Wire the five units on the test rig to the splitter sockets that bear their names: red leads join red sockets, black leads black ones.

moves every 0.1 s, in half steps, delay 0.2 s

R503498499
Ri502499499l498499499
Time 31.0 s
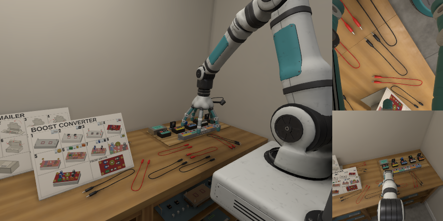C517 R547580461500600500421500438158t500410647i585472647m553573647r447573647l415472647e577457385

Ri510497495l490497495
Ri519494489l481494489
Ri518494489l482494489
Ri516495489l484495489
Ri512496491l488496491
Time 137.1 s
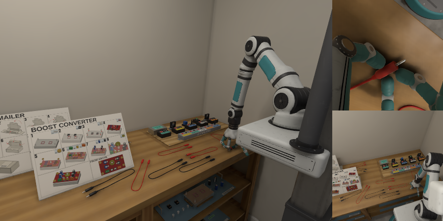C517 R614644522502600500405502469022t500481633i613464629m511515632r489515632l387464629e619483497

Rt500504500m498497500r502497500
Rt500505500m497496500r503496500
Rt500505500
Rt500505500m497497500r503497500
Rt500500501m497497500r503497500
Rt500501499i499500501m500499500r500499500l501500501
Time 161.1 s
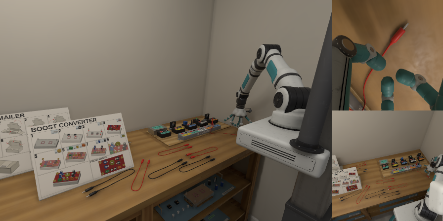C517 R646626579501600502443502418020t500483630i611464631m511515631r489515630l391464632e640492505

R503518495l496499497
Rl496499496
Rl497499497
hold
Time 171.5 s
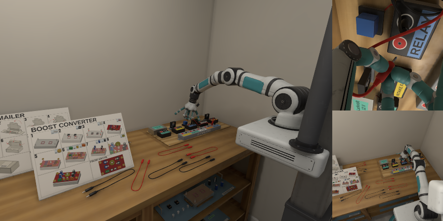C517 R549623602480598506487503401010t500488632i602467638m508510632r492511632l397466637e599524511

hold
hold
hold
hold
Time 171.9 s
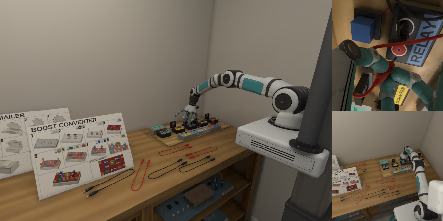C517 R549626602480598506486503401010t500488632i602467638m508510632r492511632l397466637e599527511

hold
R504498498
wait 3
R501494498
R501486498
R502468497
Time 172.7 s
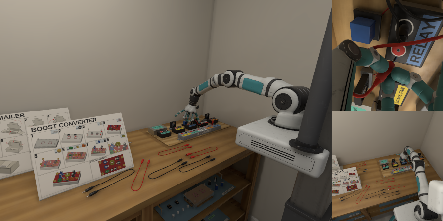C517 R549626602480598506486503401010t500488632i602467638m508510632r492511632l397466637e599526511

R503448495
R511428491500504500500
R525424481498510499500
R549446463495520497500
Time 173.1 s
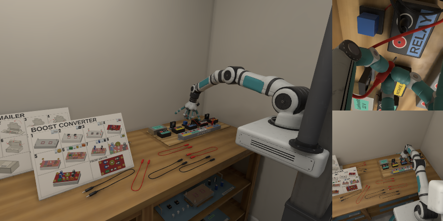C517 R549618602480598506486503401010t500488632i602467638m508510632r492511632l397466637e599522510

R573480446492528494500
R588504434492534494500
R596516430493538493500
R598522426491540492500
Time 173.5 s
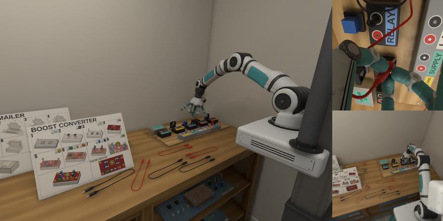C517 R561610593483598506470500405010t500488632i602467638m508510632r492511632l397466637e604503506

R598524426491540492500
R598524426493540493500
R598526426494540491500
R597526428494540491500
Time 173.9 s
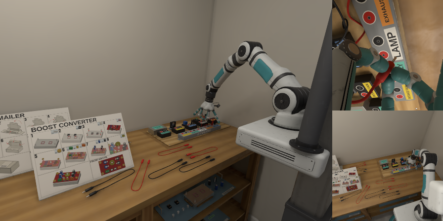C517 R582615578490599504443498418009t500488632i602467638m508509632r492511632l397466637e611489500

R595528427494538491500
R594534429497538491500
R590542431497538491500
R582550440498534492500
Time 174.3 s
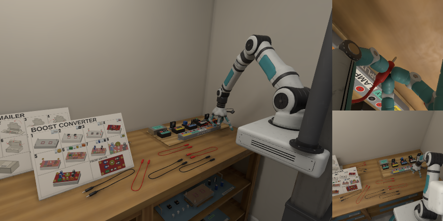C517 R603621563497600503422499438009t500488632i602467638m508509632r492511632l397466637e619482496

R569558448499528494500
R546556464499518494500
R526546479499510497500
R509534494
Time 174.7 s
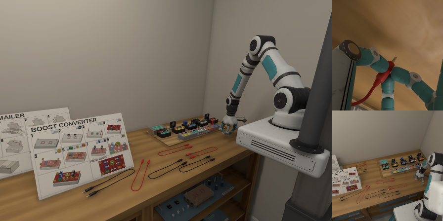C517 R620633551502600502409502458009t500488632i602467638m508509632r492511632l397466637e625482498

R499524502
R493516507
R493514507
R494516508
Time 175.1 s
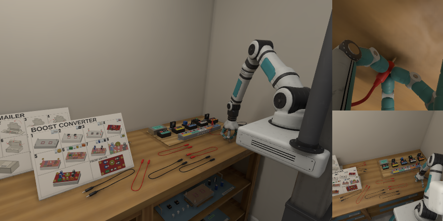C517 R621640550503600502408503461009t500488632i602467638m508509632r492511632l397466637e625487502

R496516507
R497512505
R499508504i499500500l501501501
Rt500496500i502499498m502503501r498502500l498500499
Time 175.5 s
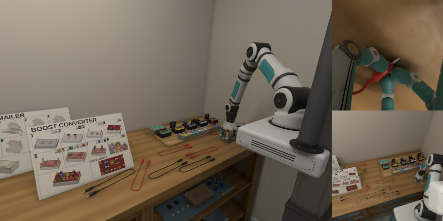C517 R620643552503600501408503460011t500488632i602467638m508510631r492512633l397466637e624490504

Rt500486502i504499497m507510501r492509501l493498495
R501504498t500481502i505499496m510515502r489514502l491497492
Rt500483501i505499496m509514501r490513501l492498493
Ri506498495m506509501r494509501
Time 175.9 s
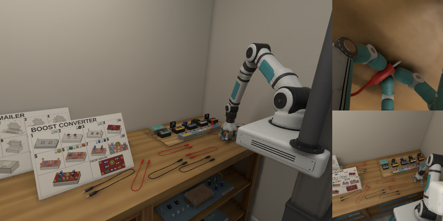C517 R620644552503600502408503460023t500480633i605466636m512515633r488516633l393465635e624491504

Rt500496500i506498495m504506501r496507501
Rm503504501r497505501
Rm503503501r497504501
hold
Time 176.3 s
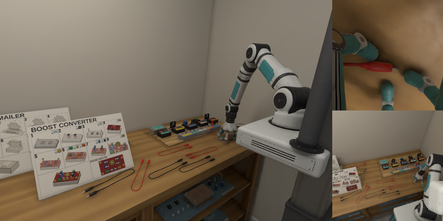C517 R620644552503600501408503460049t500467633i611464630m519526633r481526633l387464629e624491504

Rm502502501
hold
hold
R501482498r499501501
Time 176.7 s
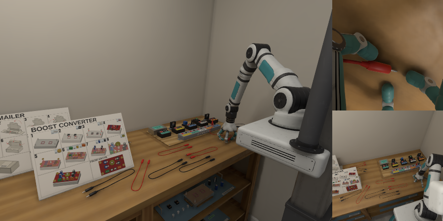C517 R620644552503600501408503460052t500467634i613464629m520528633r480528633l387464629e624491504

R501464498m501501502r499500502
R500456500m499499500r501499500
R499460497r502498500
R499474497
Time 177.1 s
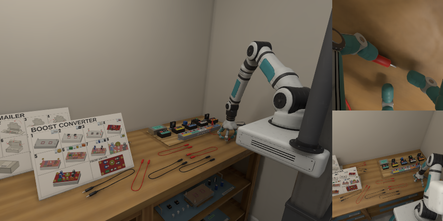C517 R620639552503600502408503460054t500467634i613464629m521529635r479529635l387464629e624488503

hold
Rm499499500
hold
R501498498
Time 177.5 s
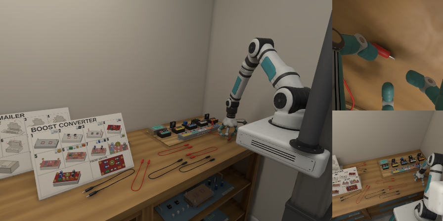C517 R620635552503600502408503460051t500467634i613464629m520528634r481527634l387464629e625484500

hold
R503494499500504500500t500503499m498497499r502497499
R503490499500512500500t500507499m496494499r504494499
R503486499500528500500t500510500m494492499r506492499
R504488501500546500500t500509500m494491499r506492499
R506492502502564501500m497495499r503495499
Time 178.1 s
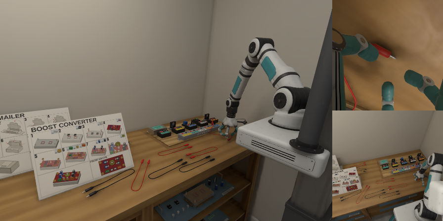C517 R620634552503600501407503464045t500470633i613464629m518525633r482525634l387464629e625484499

R507498504501576503500t500505499m497496499r503495499
R507500504501582503500t500503499i498500502m499499499r501498499l502500502
R508502503500584500500t500501500i500499500m499499500r501499500l500499500
R507504500500580500500i500499500l501500500
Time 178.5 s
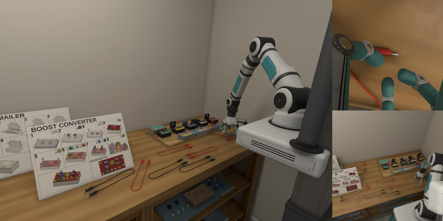C517 R621633553502600500400502507027t500479633i613464629m513517632r487517633l387464629e626484499

R506506502499576502500t500501499i498501502m499499499r501499499l502501501
R506506502499560502500t500500499i500501500m500500501r500499500l499500499
R504508501500540500500t500502499i499501501m499499499r501498499l501501501
R503506499500522500500i497501502l502501502
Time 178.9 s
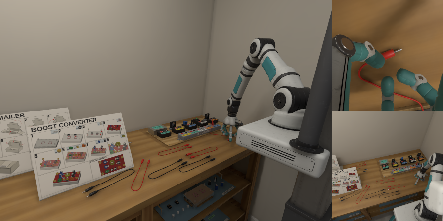C517 R622634554501600499422502562024t500480632i612463630m512516632r488516632l389464630e627485500

Ri494502505l505502504
Rt500500501i502499498m500500501r500500501l498499498
Rt500501500i503499498m500499500r501500500l498499499
Rt500499501i505498496m500500501r500500501l496499497
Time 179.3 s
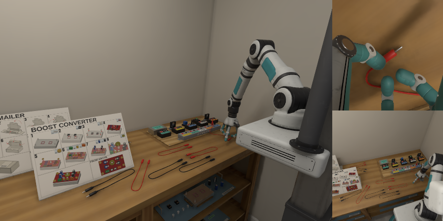C517 R623635554501600498436502577021t500482631i609465633m511515632r489515632l391465632e627486501

R498508499500496500500
R500524500500492500500l499500499
R500534500500490500500
R500534500503492499500
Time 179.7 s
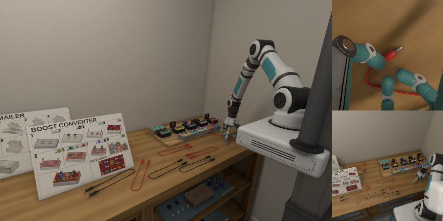C517 R622636554501600498435502576021t500482632i613463629m511515632r489515633l388464630e627487502

R500528500
R501516498500498500500
R501506498
R501500498
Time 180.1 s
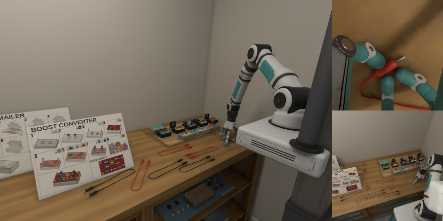C517 R622643555501600499431502572022t500481632i612463630m511515633r489515633l387464629e626492505

Rr500501500
Rt500502500m499499500r501499500
Rt500505500m497496500r503496500
hold
Rt500505500m497496500r503496500
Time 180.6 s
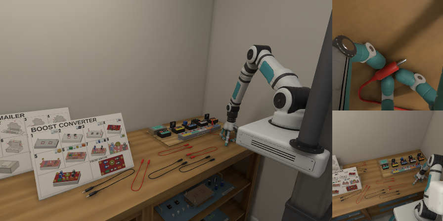C517 R622644555501600498430502572020t500482633i612463630m511515632r490514632l387464629e626493506

Rt500505500m497496500r503496500
Rt500501500m500499500r500499500
R499500497t500502498i499500501m499499498r501499498l502501502
Ri497501503l506502505
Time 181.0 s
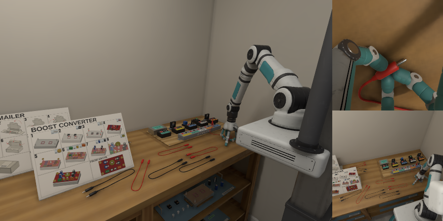C517 R622644555501600499430502572011t500487634i612463630m508511633r492511633l387464629e626493506

Ri496501504
Ri496502503m500499499l506502505
Rt500501499i497501503l505501504
Ri498501502
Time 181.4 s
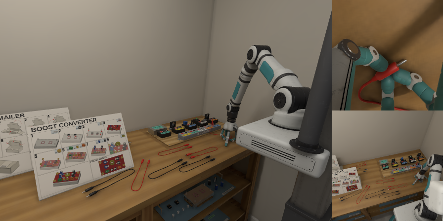C517 R622644555501600498430502572011t500487632i609464632m508512632r492511632l392465633e626493506

Ri495502504l505501504
Ri498501502
R501496498
R501490498
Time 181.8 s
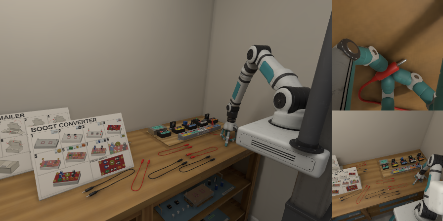C517 R622644555502600498430502572012t500486632i607465635m508512632r492511632l394466635e626493506

R500474500
R499454502502496501500
R494432508502482501500
R489414519503466499500
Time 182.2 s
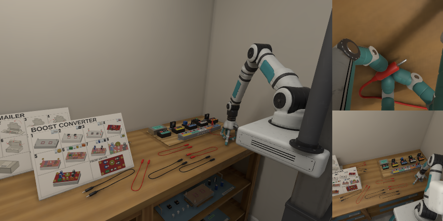C517 R622640555501600499430502572012t500486632i606466635m508512632r492511632l397466637e626491505

R481412535504446498500
R474420545504430498500
R471430553504420498500
R470440555505416496500
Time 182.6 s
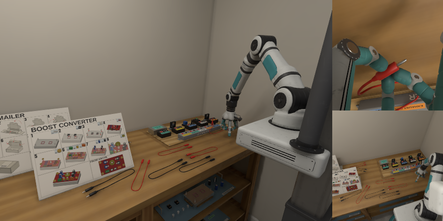C517 R619623561502600502412501547012t500486632i606466636m508512632r492511632l397466638e626481498

R471452553504414493500
R471464553504414493500
R470484555506414492500
R470504555504414491500
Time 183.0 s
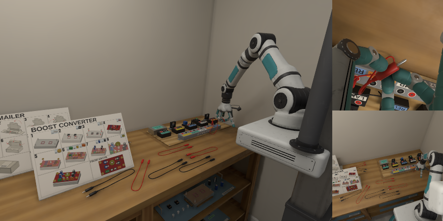C517 R613612573503600506401504486012t500486632i606466636m508512632r492511632l397466638e623479495

R472528551504418491500i501500499m499499500r500498500
R476546546504426491500
R483566532503446492500
R489576519503466495500
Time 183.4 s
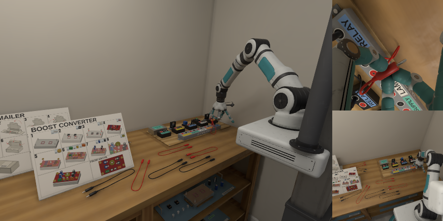C517 R606615585504599511428511432012t500486632i605466636m508512632r492511632l397466638e620485500

R496566507503484499500
R499546502
R501532498
R501526498
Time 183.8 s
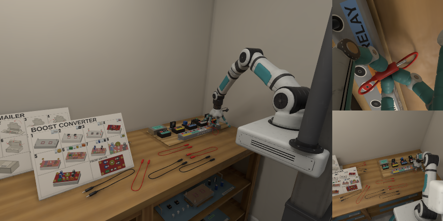C517 R604629589505599513445514418012t500486632i604467637m508512633r492511633l397466638e617497507

R501522496500500500500
R501518496
R502516494
R503520492
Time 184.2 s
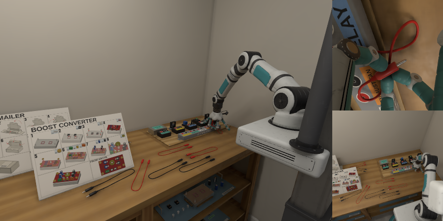C517 R604634589504599513445514418011t500486632i604467637m508512633r492510632l397466638e617501509

R506524492
R507528490
R510522490
R512512486
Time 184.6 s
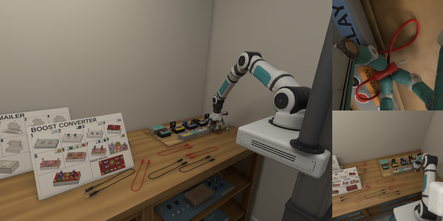C517 R604635588503599514445513418011t500485633i604467637m507511632r492508630l397466638e617502509

R512484486
R506442492501502496500
R490410500501510498500
R470404516503522499500
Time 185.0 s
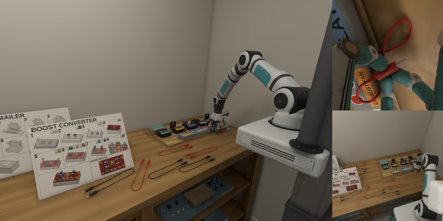C517 R605634587504599513445513418011t500486633i604467637m508512633r492510632l397466638e617500508

R440428539503540502500
R414458555503556502500
R404486560505564503500
R409506556507562504500
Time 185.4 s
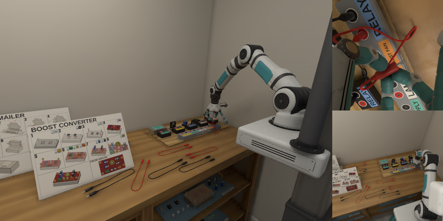C517 R596617592506599514428514432011t500486633i604467637m508512633r492510633l397466638e615493504

R436540541505546503500
R464568524503526502500
R487570508503512502500
R497552501
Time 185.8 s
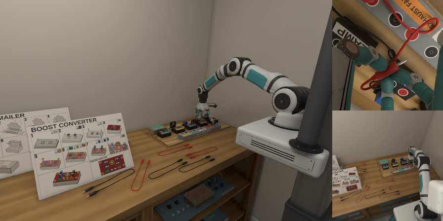C517 R579622603510599514408514465011t500486633i604467637m508512633r492510633l397466638e605509509

R502536497
R503526495
R504512491
R506502485
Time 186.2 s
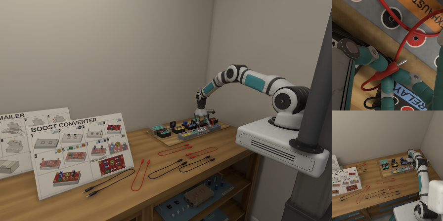C517 R578633603510598515406514468011t500486633i604467637m508512633r492510633l397466638e603519511

R506492480
R507488478
R508488481
R507490486
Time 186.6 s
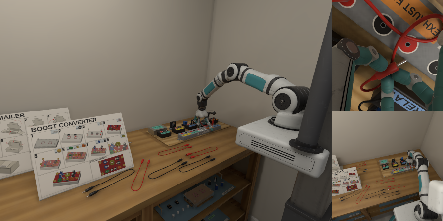C517 R579633600510598515406514468011t500486633i604467637m508512633r492510633l397466638e603517511

R504484491
R502476497
R501466498
R498458499497498501500
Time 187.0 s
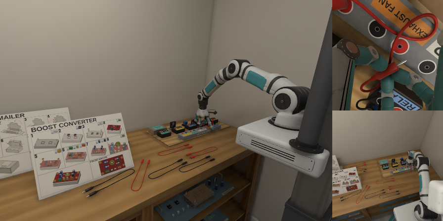C517 R580630598510598515406514468011t500486633i604467637m508512633r492510633l397466638e604512509

R490438500497488501500
R477428501496476502500
R456434504496454507500
R438452506493434510500
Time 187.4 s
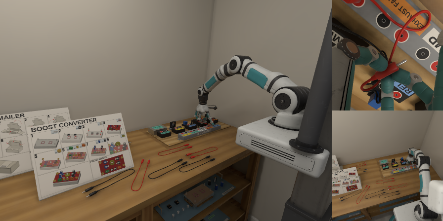C517 R579620598508599514408513462011t500486633i604467637m508512633r492510633l397466638e605507508

R426466510494422513500
R421474509495416514500
R424480509500418514500
R429490508504424515500
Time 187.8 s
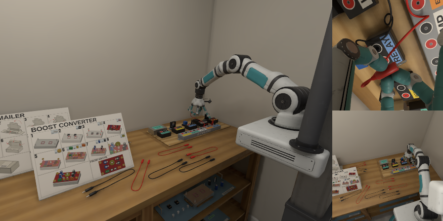C517 R564611600495599510437505423011t500486633i604467637m508512633r492510633l397466638e603506507

R446508505505440513500
R466526504503460509500
R484542502501482506500
R496550499501494503500
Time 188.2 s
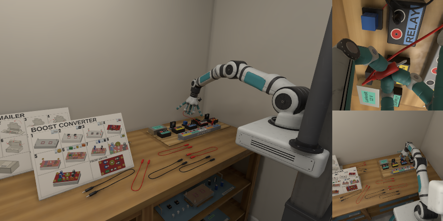C517 R550611602482598506482503402011t500486633i604467637m508512633r492510633l397466638e600514509

R501552498
R504548498
R504536498502502501500
R501522498
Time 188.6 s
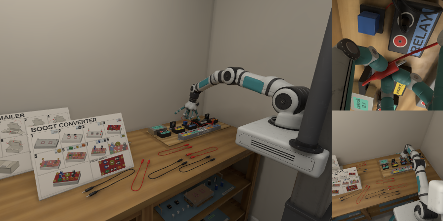C517 R549622602480598505487503401011t500486633i604467637m508512633r492510633l397466638e599523510

R502510497
hold
hold
Rt500502499m499498499r501499499
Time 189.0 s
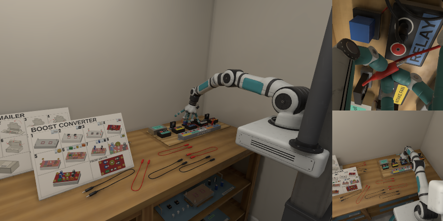C517 R549626602480598506486503401011t500486633i604467637m508512633r492510633l397466638e599526511

hold
R501494498
R501488498
R501468498
R505446496
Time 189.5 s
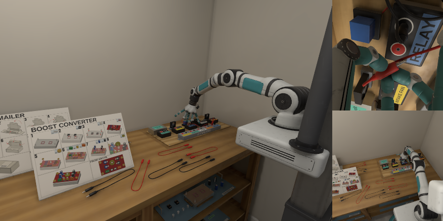C517 R549626602480598506486503401011t500486633i604467637m508511633r492511633l397466638e599526511

R516424494499502497500
R531414490499506494500
R560428483500514493500
R592454475500522490500
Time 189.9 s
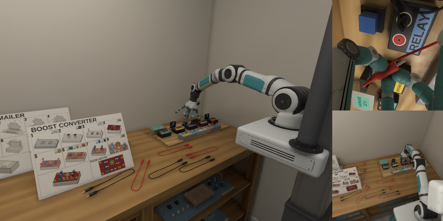C517 R550616602480598506486503401011t500486633i604467637m508511633r492511633l397466638e600518510

R611480472501526488500
R617500470502528487500
R616522468500530486500
R612536470502528487500
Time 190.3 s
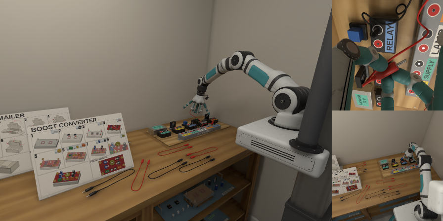C517 R567605597488599509472505404011t500486633i604467637m508511633r492511633l397466638e607499505

R610544473503526488500
R603552473502524489500
R578568478501518491500
R549580485502512494500
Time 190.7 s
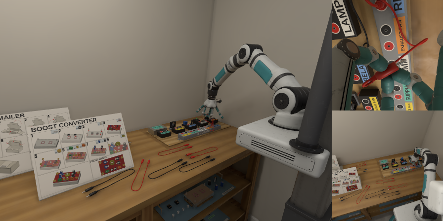C517 R592612592499599512453510412011t500486633i604467637m508511633r492511633l397466638e614492503

R522570493502506497500
R508552496
R501536498
R499526497
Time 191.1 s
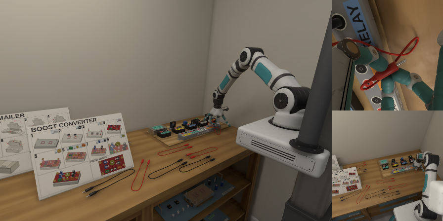C517 R604628589504599513445513418011t500486633i604467637m508511633r492511633l397466638e617497507

R499520497
R499516497
R501516496
R503518492
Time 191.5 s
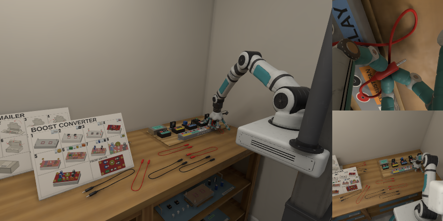C517 R604634589504599513445514417011t500486633i604467637m508511633r492510632l397466638e617501509

R506524492
R507528490
R508522488
R510510490
